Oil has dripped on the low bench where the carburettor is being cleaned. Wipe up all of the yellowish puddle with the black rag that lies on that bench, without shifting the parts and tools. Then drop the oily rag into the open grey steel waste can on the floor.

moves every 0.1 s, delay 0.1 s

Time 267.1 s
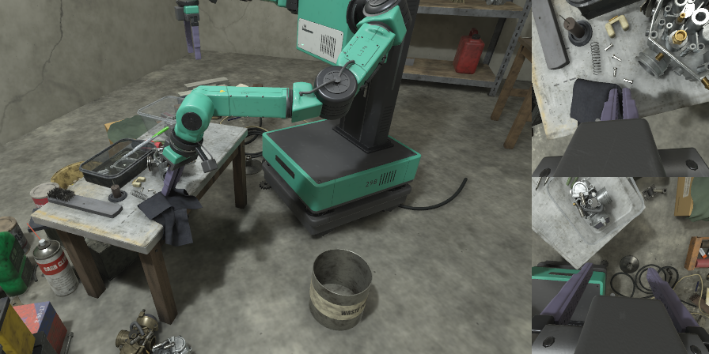C535 R441573530500600500457500590080e478529593 L440624413459591509550514585006e536565424

L507499499500497500500
L508498499500494501500
L512498497500489501500
L517497496500486502500
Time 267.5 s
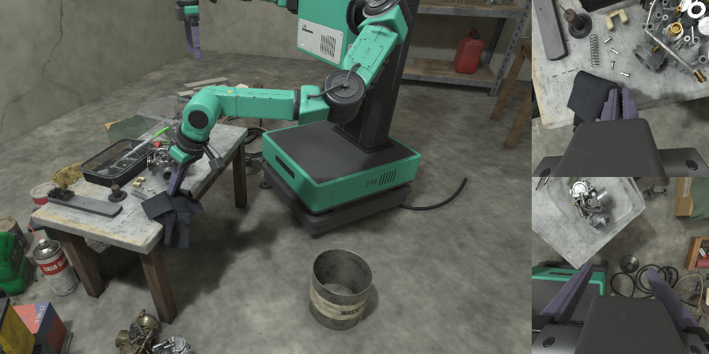C535 R441573530500600500457500590080e478529593 L443624413458591506545515588006e540566422

L520496494500484502500
L521495492500484502500
L523493489500489501500
L525491486500495500500
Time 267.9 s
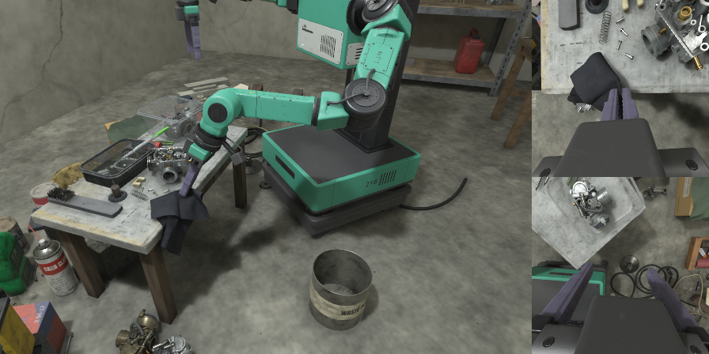C535 R441573530500600500457500590080e478529593 L452622410455589496523516596006e551569418

L525490484e524490486
L522490484
L513493490500500500500
hold
